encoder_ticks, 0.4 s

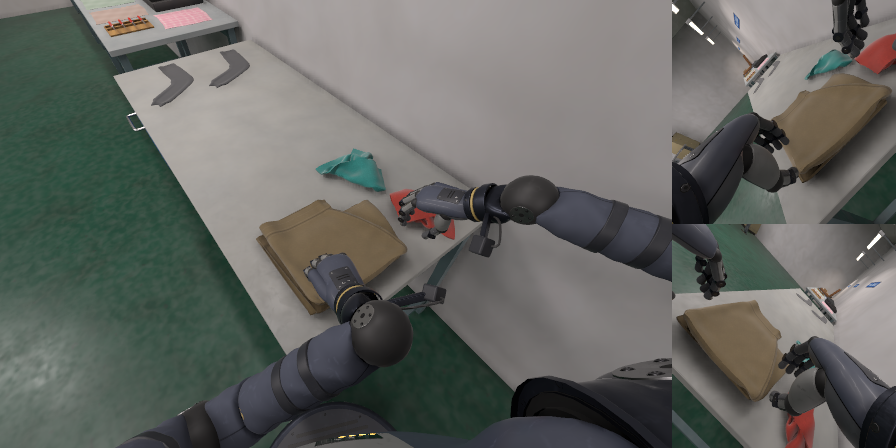R joints 13 76 -29 125 67 -36 1, 455 -259 965, 18 10 -98, 74 64 20, 36, tips 15 21 125, 21 72 125, 4 72 125, -13 73 121, -28 74 109. L joints 18 -6 -71 115 -40 -115 59, 367 -68 944, 23 10 -97, -96 -16 -24, 37, tips 15 -21 124, 21 -73 125, 4 -72 125, -13 -73 121, -28 -75 109. Torso joints 750. Base. Head -12 52. Camera 124 -15 1454, 60 -13 -79, -21 -98 0
2197,2917,1715,3469,2809,1634,2055,36,15,21,125,21,72,125,4,72,125,-13,73,121,-28,74,109,2252,1974,1238,3360,1591,739,2715,37,15,-21,124,21,-73,125,4,-72,125,-13,-73,121,-28,-75,109,750,0,0,2048,1912,2639

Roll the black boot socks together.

2203,2912,1714,3466,2812,1628,2052,47,15,13,125,21,80,125,4,80,125,-13,81,121,-27,82,109,2262,1981,1243,3359,1603,742,2719,48,15,-13,124,21,-81,125,4,-81,125,-13,-81,121,-27,-83,109,749,0,0,2048,1913,2639
